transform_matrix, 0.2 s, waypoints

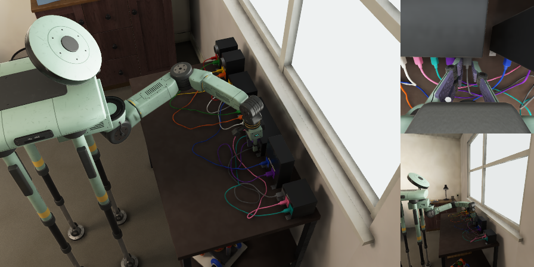R 766 -188 66, 12 0 -99, -3 -100 0, 19. Base. Camera 238 -1173 1483, 18 61 -77, 95 -32 -3
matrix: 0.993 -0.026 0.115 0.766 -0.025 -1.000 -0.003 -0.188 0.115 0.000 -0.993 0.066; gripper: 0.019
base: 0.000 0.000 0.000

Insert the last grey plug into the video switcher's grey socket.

matrix: 0.992 -0.028 0.126 0.765 -0.027 -1.000 -0.006 -0.188 0.126 0.002 -0.992 0.067; gripper: 0.000
base: -0.001 0.000 0.000
